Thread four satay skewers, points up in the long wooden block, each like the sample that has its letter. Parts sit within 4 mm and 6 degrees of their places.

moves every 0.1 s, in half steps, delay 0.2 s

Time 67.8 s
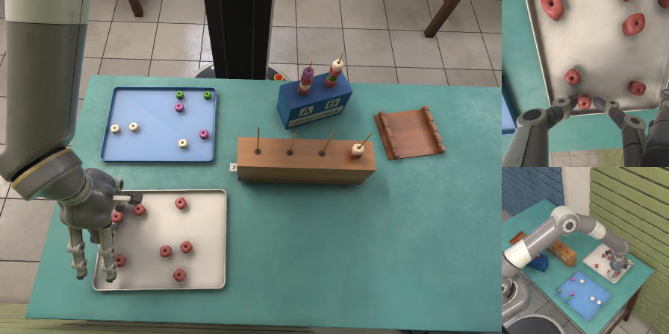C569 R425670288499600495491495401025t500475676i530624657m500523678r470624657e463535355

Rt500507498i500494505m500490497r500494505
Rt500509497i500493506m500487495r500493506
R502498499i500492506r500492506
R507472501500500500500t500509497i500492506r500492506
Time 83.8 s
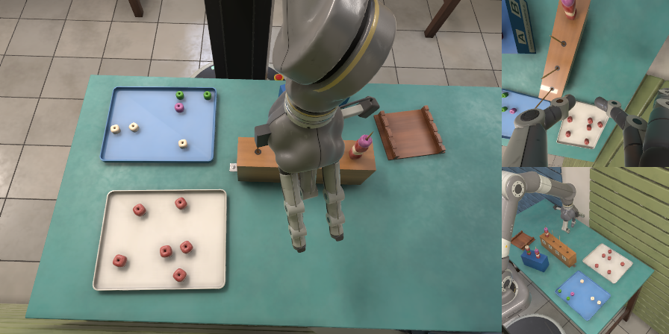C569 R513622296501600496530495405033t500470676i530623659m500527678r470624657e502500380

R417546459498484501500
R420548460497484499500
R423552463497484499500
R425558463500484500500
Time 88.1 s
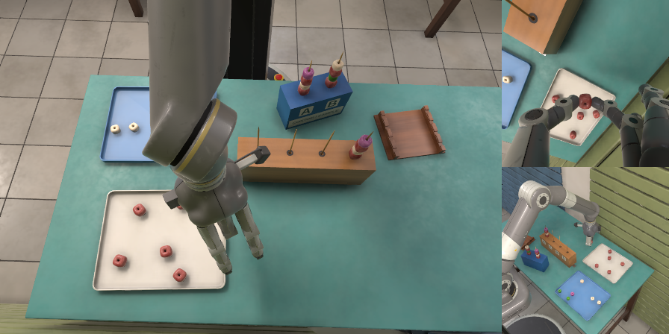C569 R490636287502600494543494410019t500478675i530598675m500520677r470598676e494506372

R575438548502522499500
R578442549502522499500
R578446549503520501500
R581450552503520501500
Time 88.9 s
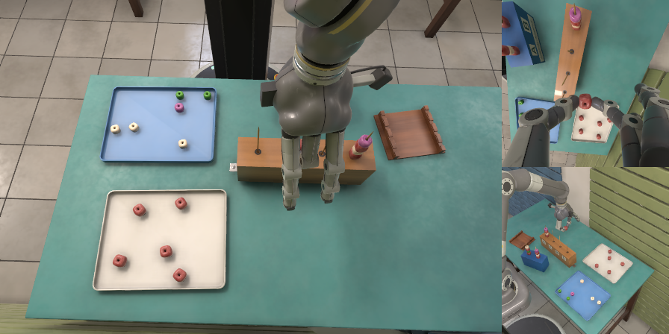C569 R524611310501600494511494401019t500478675i530594676m500520677r470597676e507490398

R552514534502514499500
R527514517
hold
hold
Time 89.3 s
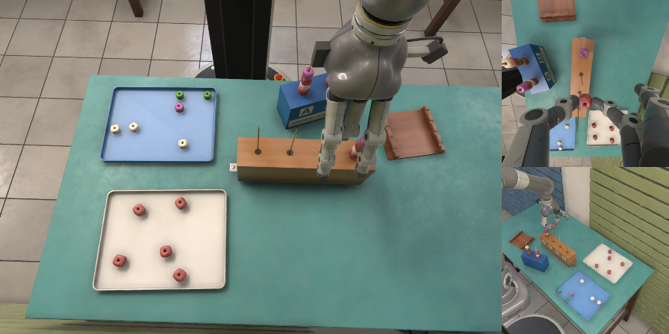C569 R538611319500600495500495400019t500478675i530594676m500520677r470597676e511489402

R498500501
R501502502
R506518499
R510534498
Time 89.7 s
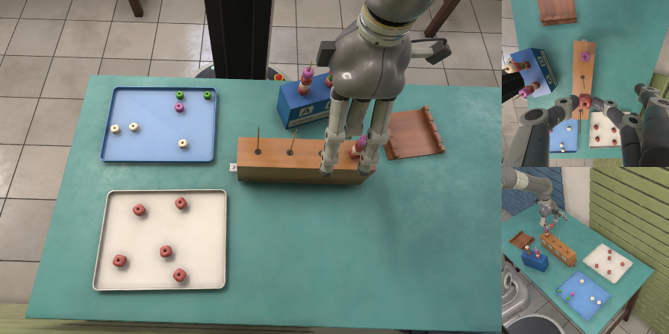C569 R538612319500600495500495400019t500478675i530594676m500520677r470597676e511489401

R507536497
R502534499
R498534501
R498540501
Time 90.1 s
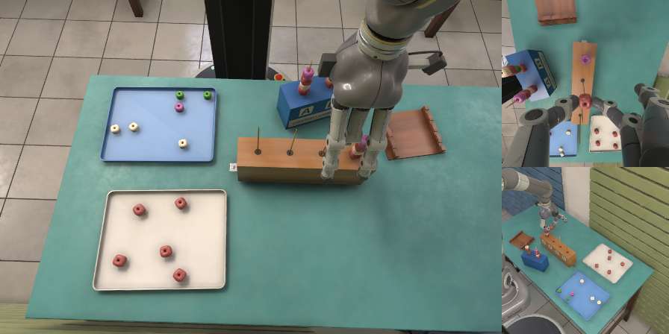C569 R540618319500600495500495400019t500478675i530594676m500520677r470597676e514491398

R501554502
R501566502
R501574502
R501572502
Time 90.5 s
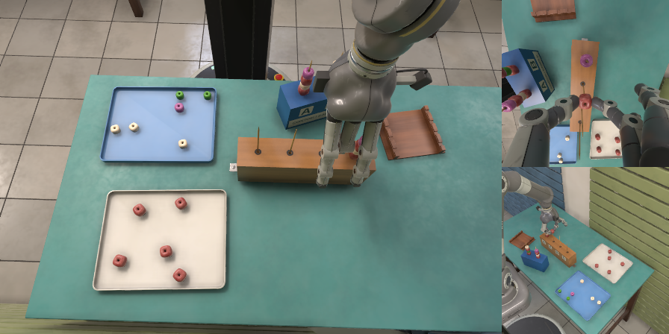C569 R540629319500600495500495400019t500478675i530594676m500520677r470597676e517496392

R499564503
R499550503t500506498m500492498
R498528501t500502499m500497499
Rt500499500m500501500
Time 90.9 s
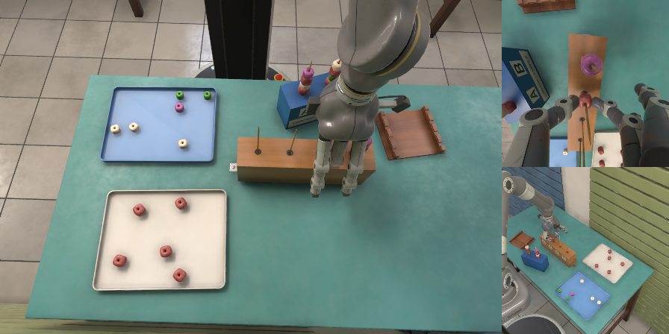C569 R540644320500600495500495400019t500478675i530594676m500520677r470597676e520502385

Rt500498500m500502500
Rt500497500m500502500
hold
hold
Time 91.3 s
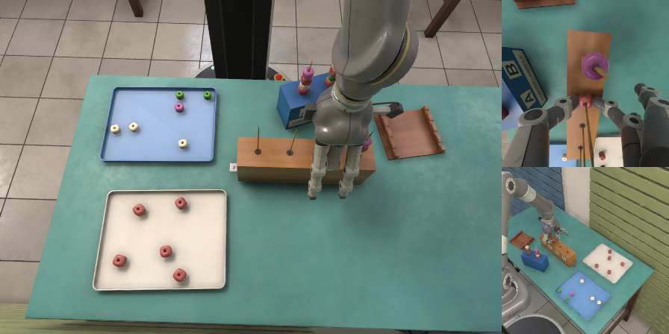C569 R540647320500600495500495400022t500477675i530594676m500522677r470597676e520502385

hold
R500494500t500499500
R500466500
R498434501t500498500i500514493m500501500r500512493
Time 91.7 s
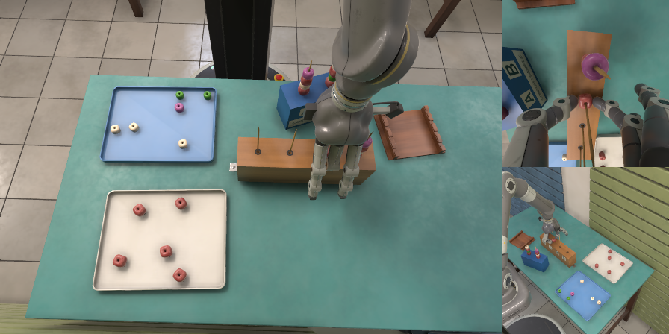C569 R540646320500600495500495400025t500475675i530594676m500523677r470597676e520502385

R494410501500498500500i500517491m500502500r500517490e484460548
R486400502501496502500t500498501i500517490m500503501r500516490e477458553
R470402506501494502500i500516489r500515489
R450412511501494502500i500514490r500512491
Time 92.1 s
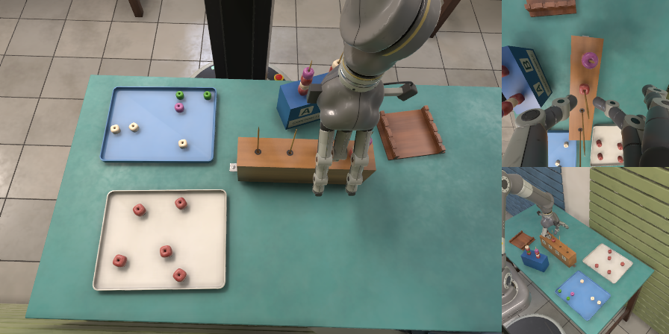C569 R538628320500600494501494400028t500473675i530610668m500524678r470612667e516494395

R428428514503494501500i500510492r500509493
R414448517503492501500r500505496
R404472520502492499500i500503497r500502498
R398492520500494500500
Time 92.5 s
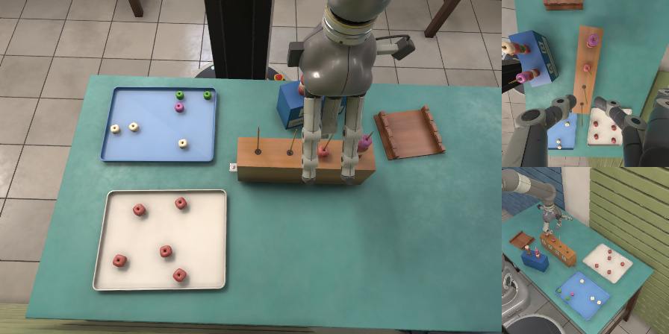C569 R524612323500600494507494400031t500472676i530622660m500526678r470624658e504486405

R396510521501494502500
R399524519501492502500i500504496r500503497
R404538520501492502500
R408548518503494501500
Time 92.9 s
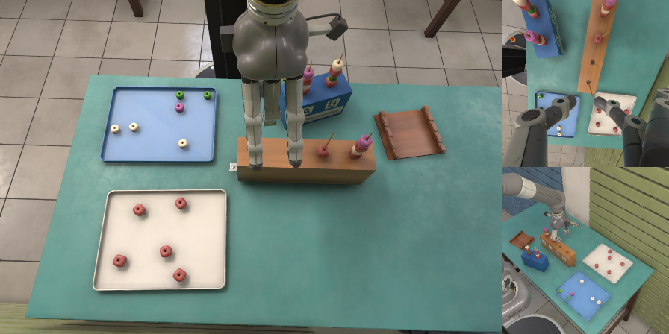C569 R501613327501600494513494401031t500472676i530622660m500526678r470622660e496483409

R412556518501494502500i500504496
R416562517500492500500
R422568516500492500500
R426574516500494500500
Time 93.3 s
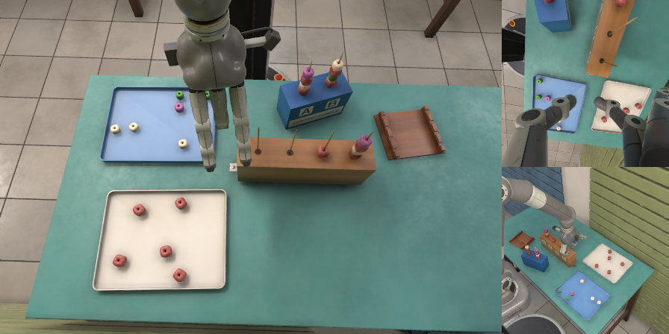C569 R482625331501600495518495402031t500472676i530622660m500526678r470622659e491485402

R434580513498494501500
R442584512498494501500
R448590511499494503500
R456592510499492503500
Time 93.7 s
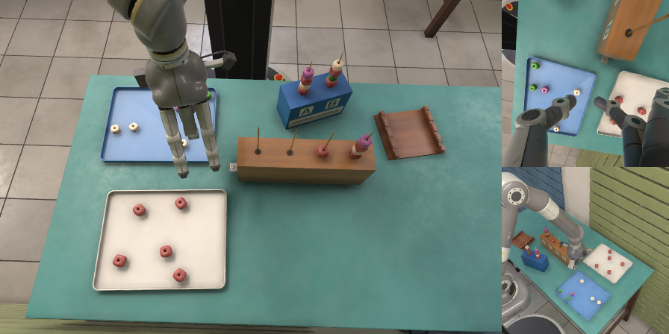C569 R467643334502600495524495403031t500472676i530622660m500526678r470622659e484492389

R468582507498494501500
R478566505497496499500
R490538502
hold
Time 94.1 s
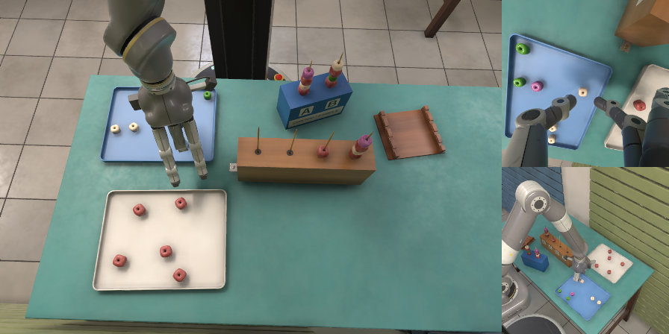C569 R459662336501600495528495404031t500472676i530622660m500526678r470622659e473502376

hold
hold
R500516500
R499532498503498501500
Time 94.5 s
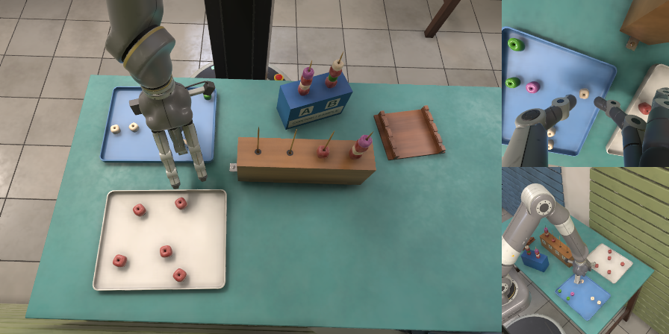C569 R459663336501600495528494404031t500472676i530622660m500526678r470622659e472503375

R499536498
R502530499500500500500
R501518502
hold
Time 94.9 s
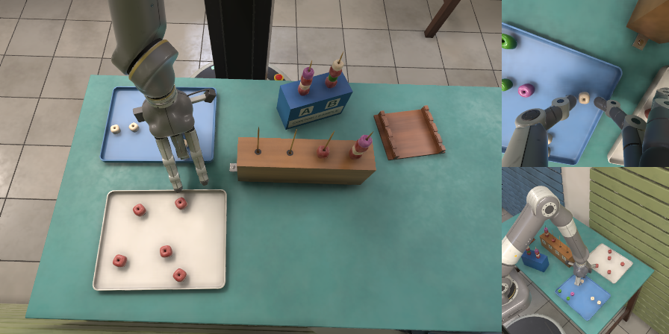C569 R459670335501600496529496404031t500472676i530622660m500526678r470622659e471508370

hold
Rt500504500i500503497m500495500r500502498
Rt500505500
Rm500494500
Rt500505500m500495500r500503497
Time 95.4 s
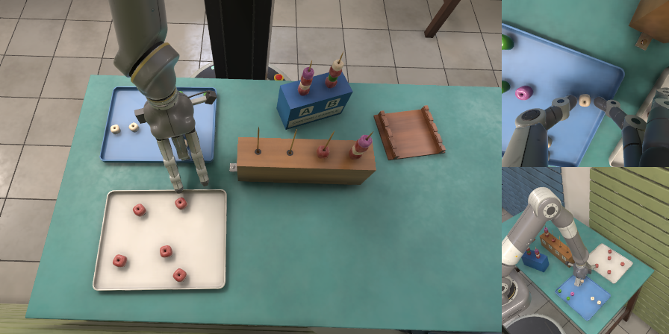C569 R459670336501600496529496404027t500473676i530621660m500524678r470622659e471509370

Rt500502500m500499500
Rt500503499i500503497m500495498r500502498
Rt500506498i500499500m500490496r500499500
Rt500509497i500495504m500486495r500495504
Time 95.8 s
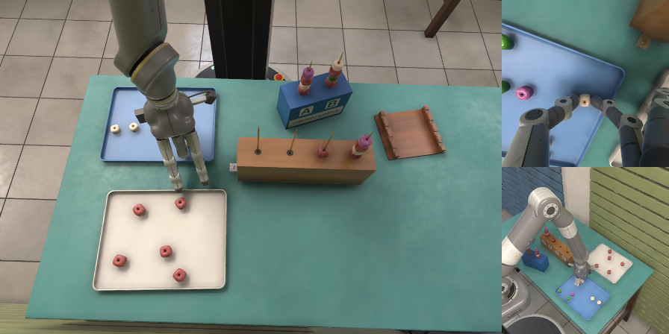C569 R459671336501600496529496404019t500477676i530621660m500520678r470621660e471509370

R499496498i500494505m500488496r500493505
R502470499i500495504r500495504e516478517
R504440500500502500500i500496503r500497502e533458536
R516418497500506500500r500499500
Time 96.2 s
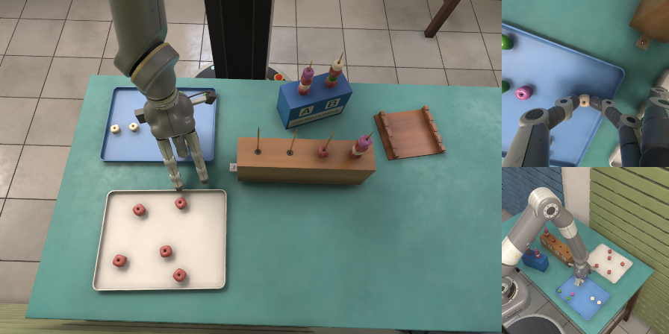C569 R459670335501600496529496404015t500478675i530613667m500517677r470611668e472507372

R526410495500508500500i500497502r500499501
R535408491500508500500r500496502
R546412491502508499500r500494503
R554416490502508499500i500499500r500496502
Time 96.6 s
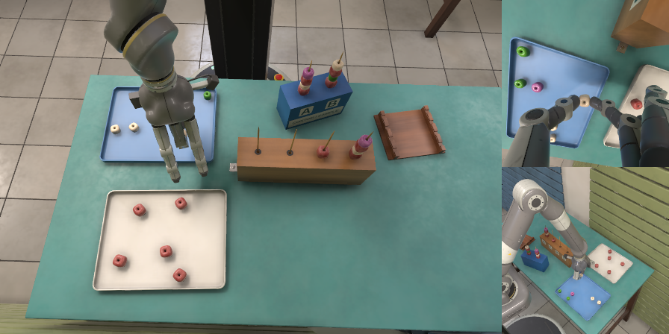C569 R463651334501600495524495403015t500478675i530609670m500517677r470609670e482495385

R560420487503508501500i500499501r500495503
R567426484503508501500i500497502r500494503
R572432484500508500500i500496502r500495502
R575438483500508500500i500499501r500497501
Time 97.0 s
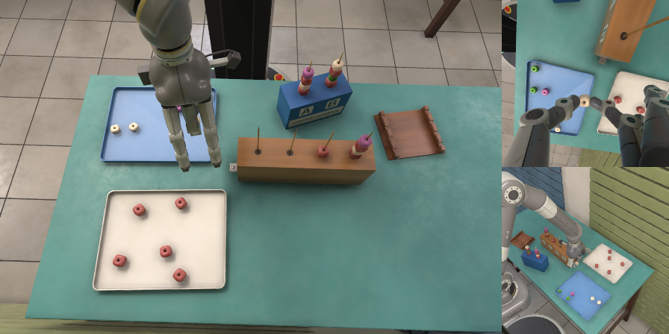C569 R475633332501600495518495402015t500479675i530608670m500517677r470602673e491487398

R580440483502508499500i500499500r500497501
R583446482502508499500i500499501r500497501
R585452481502508499500i500501499
R588458482500508500500
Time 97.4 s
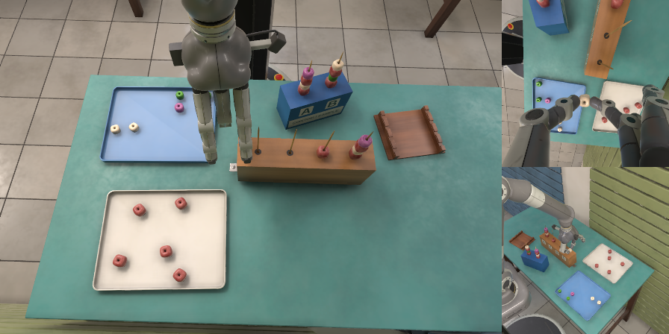C569 R492619329500600495512495401015t500479675i530604673m500517677r470597675e496484407

R590464481500508500500
R594470481502508499500
R596478480500508500500
R596490480500508500500
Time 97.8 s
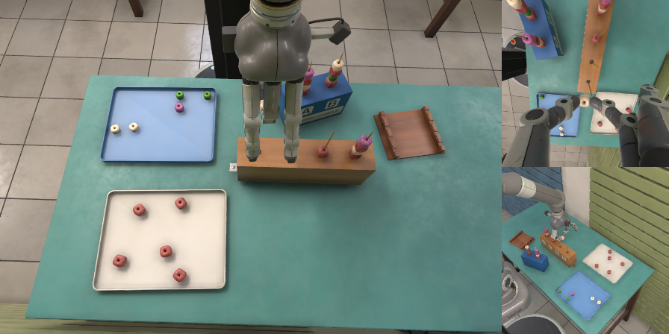C569 R512609325500600495505495400015t500479675i530603673m500517677r470595676e501484408

R592502482499506498500e545518478
R574518484499506498500
R552526489
R525518493499502498500
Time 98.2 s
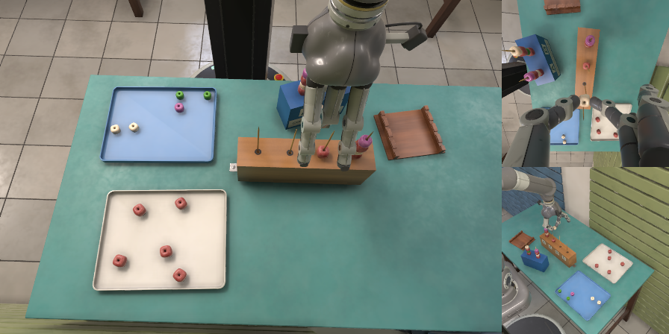C569 R533608321499600495500495400015t500479675i530603674m500517677r470595676e510488404

hold
hold
hold
R506520499
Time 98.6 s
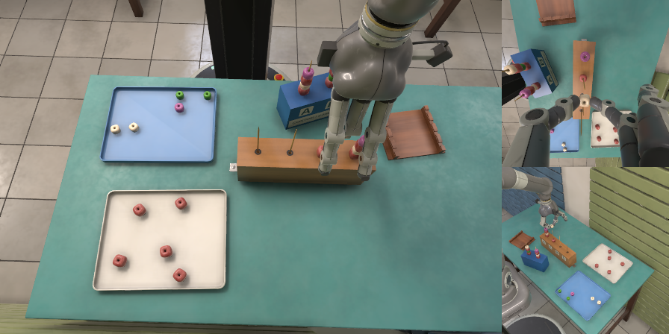C569 R538611319500600495498495400015t500479675i530603674m500517677r470595676e512489402

R512538497
R507540497
R502536499
R498538501
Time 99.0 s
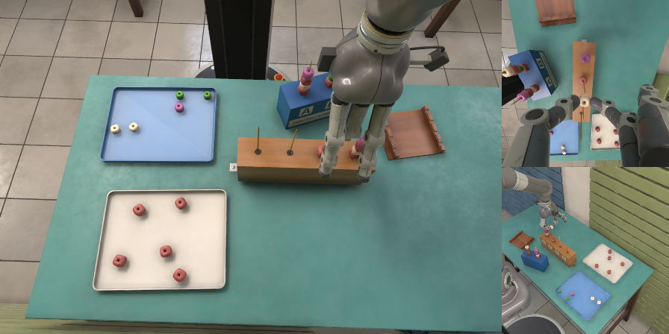C569 R540617319500600496498496400015t500479675i530603674m500517677r470595676e515491399

R498548501
R501564502
R501574502
R501568502
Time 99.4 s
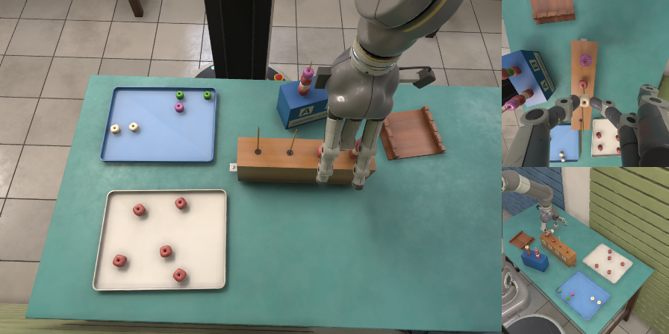C569 R540627319500600496498496400015t500479675i530603674m500517677r470595676e518495394

R501556502t500506498i500504498m500492498
R501530502t500502499i500501499m500497499
Rt500499500i500499500m500501500
R498498501t500498500i500499501m500502500
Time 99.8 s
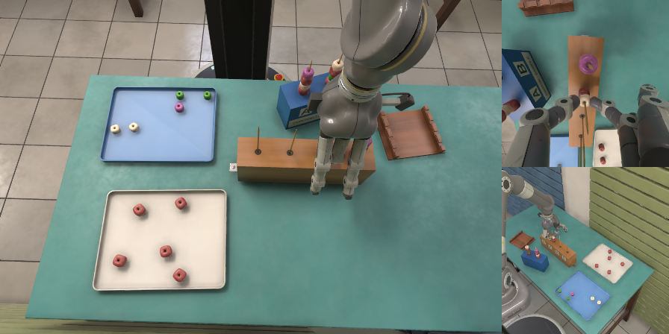C569 R540641320500600496498496400016t500478675i530604673m500517678r470595676e521500388

R498500501t500496500m500503499
hold
Ri500502499m500503500r500504498
Rt500499500i500511492r500515492
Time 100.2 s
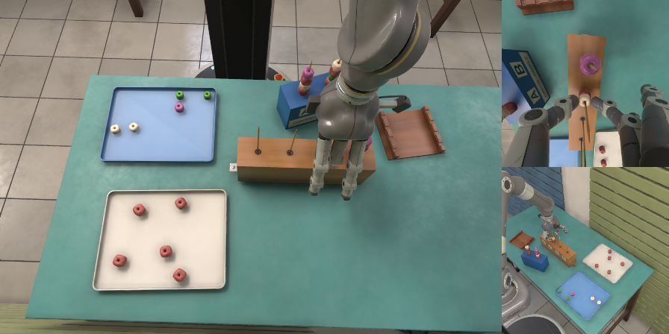C569 R540641320500600495498495400021t500476675i530604673m500520677r470595676e521500388

R500494500t500496501i500514490m500506501r500517491
R497468499500502500500t500496500i500510493r500516490
R493436499500504500500i500515488r500514490
R483414496500510500500t500498500i500510492r500513490
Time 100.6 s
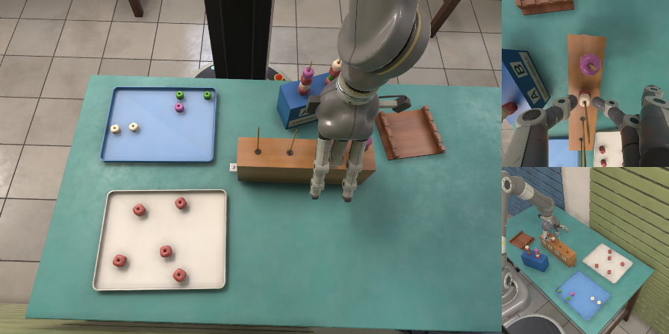C569 R540640320500600495498495400028t500473676i530611668m500524678r470609669e520499389

R471408493500516500500m500501500
R453414487500516500500i500503497r500505496
R434426483501516502500i500502498
R417450479503518501500i500502498
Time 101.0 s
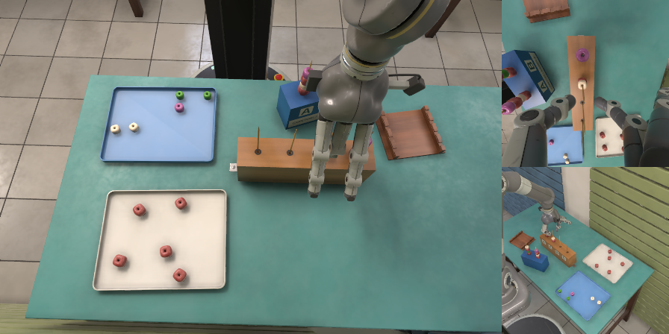C569 R535621318500600494489494401033t500470676i530623659m500527678r470623658e513491398

R407474477502518499500i500504496
R404496474500516500500
R402512475501516502500e486510478
R402526475501518502500i500504496e490516467
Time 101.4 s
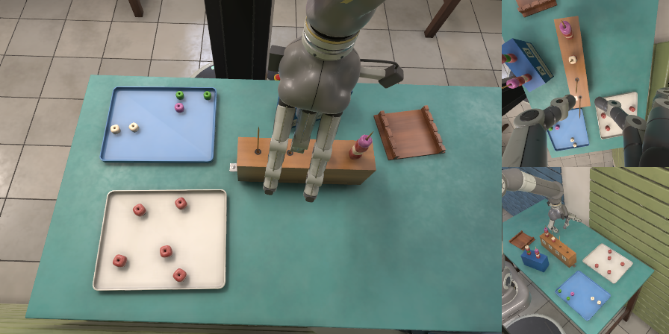C569 R516612313500600495476495403033t500470676i530622660m500527678r470624657e506489399

R406534475500518500500
R407542477500516500500
R408546479498516501500
R413550479498518501500
